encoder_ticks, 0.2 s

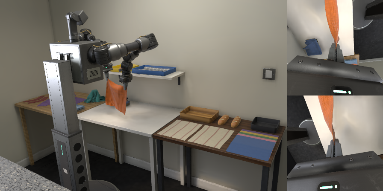R joints 101 21 -120 125 -47 -14 95, 426 -91 1093, 10 27 -96, 99 1 11, 2. L joints 107 17 -112 124 -66 2 83, 428 122 1150, 5 -3 -100, -93 36 -5, 2. Torso joints 939. Base. Camera -1066 -1552 1645, 73 62 -29, 63 -77 -6
3194,2292,678,3465,1511,1888,3124,2,3271,2246,769,3454,1298,2068,2992,2,939,0,0,2048

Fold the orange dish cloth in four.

3223,2246,674,3471,1463,1908,3178,1,3245,2263,769,3488,1308,2015,3097,0,939,0,0,2048
